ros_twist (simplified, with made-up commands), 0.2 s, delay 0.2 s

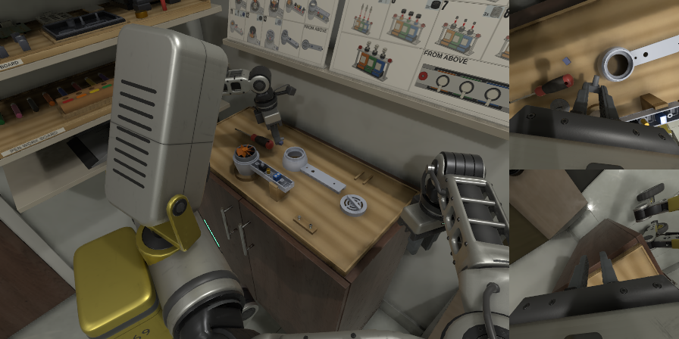R 481 -202 130, 0 0 -100, -97 23 0, 22. L 463 321 112, 17 -5 -98, -32 -95 0, 19. Base. Camera 54 -359 683, 32 68 -67, 87 -49 -9

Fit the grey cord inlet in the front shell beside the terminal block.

right_twist: {linear: {x: 0.000, y: 0.000, z: 0.000}, angular: {x: 0.00, y: 0.00, z: 0.00}}
right_gripper: {position: 0.022}
left_twist: {linear: {x: -0.085, y: -0.186, z: 0.040}, angular: {x: 0.02, y: 0.03, z: -1.09}}
left_gripper: {position: 0.013}
cmd_vel: {linear: {x: 0.000, y: 0.000}, angular: {z: 0.00}}
